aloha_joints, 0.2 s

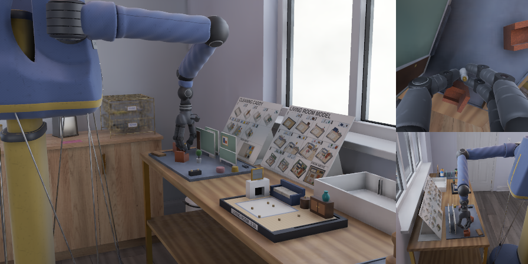R joints 88 -10 -115 92 -66 -2 -25, 563 274 49, -2 -2 -100, -81 -59 3, 8, tips 0 -15 175, 15 16 177, -15 14 177. Torso joints 819. Base. Camera 196 -1858 508, 19 96 -18, 98 -20 -2
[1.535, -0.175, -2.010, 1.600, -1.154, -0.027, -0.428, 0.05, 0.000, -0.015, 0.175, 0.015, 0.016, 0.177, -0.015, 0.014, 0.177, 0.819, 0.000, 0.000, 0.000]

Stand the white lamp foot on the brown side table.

[1.558, -0.164, -1.989, 1.624, -1.170, -0.014, -0.416, 0.00, 0.000, -0.005, 0.170, 0.015, 0.005, 0.173, -0.015, 0.006, 0.174, 0.819, 0.000, 0.000, 0.000]
